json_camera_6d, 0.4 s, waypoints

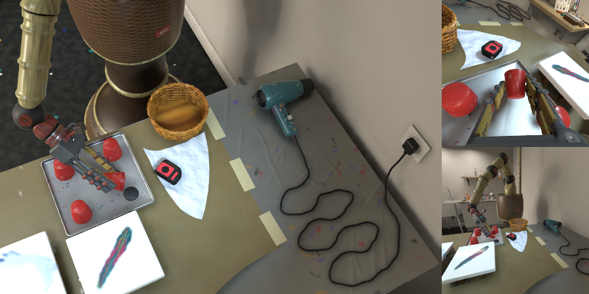R -317 87 1443, 67 62 40, -13 63 -76, 49. Base. Camera 1370, 5 -49 -87
{"arm": {"position": [-0.317, 0.087, 1.443], "rotation": [0.729, -0.461, -0.505, -0.129, 0.632, -0.764], "gripper": 0.049}, "base": [0.000, 0.000, 0.000]}

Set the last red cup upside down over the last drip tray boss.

{"arm": {"position": [-0.302, 0.091, 1.438], "rotation": [0.577, -0.789, 0.209, 0.473, 0.114, -0.874], "gripper": 0.043}, "base": [0.000, 0.001, 0.000]}
